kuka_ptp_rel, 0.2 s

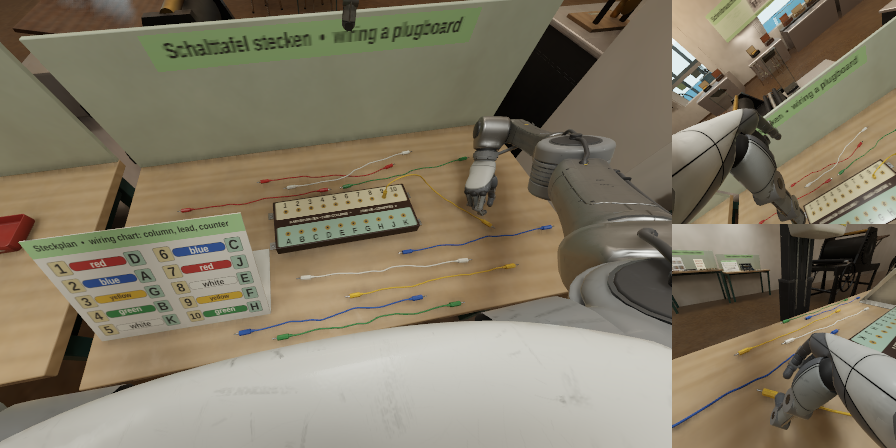R joints 51 50 -77 22 -80 111 42, 469 -553 851, -46 -34 -82, -60 80 0, 12, tips 16 31 122, 18 72 123, 7 47 80, -11 44 71. L joints 117 32 -68 85 -98 95 -102, 553 -106 1361, 0 0 -100, -100 0 0, 73, tips 9 10 133, 16 -112 134, 6 -47 80, -11 -44 71. Torso joints 815. Base. Head -10 59. Camera 123 -15 1498, 50 -9 -86, -18 -98 0

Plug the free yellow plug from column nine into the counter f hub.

R: PTP_REL {A1 -1.13, A2 0.09, A3 0.11, A4 0.36, A5 0.11, A6 -1.03, A7 -0.12}
L: GRIP(73.8)
